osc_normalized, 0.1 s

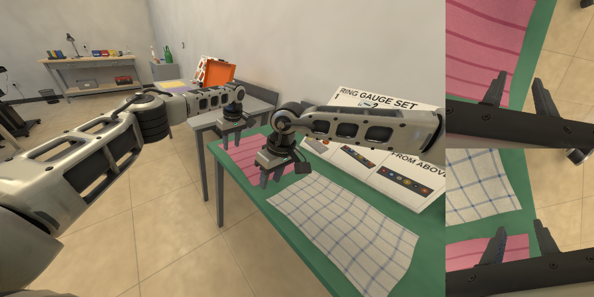R 460 -18 80, 0 0 -100, -73 68 0, 44. L 609 144 80, 0 0 -100, -74 68 0, 42. Base. Camera 124 26 430, 77 24 -59, 30 -95 0

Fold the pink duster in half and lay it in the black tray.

[0.000, 0.000, 0.000, 0.000, 0.000, 0.000, 0.19, 0.000, 0.000, 0.000, 0.000, 0.000, 0.000, 0.24, 0.164, 0.002, -0.009]
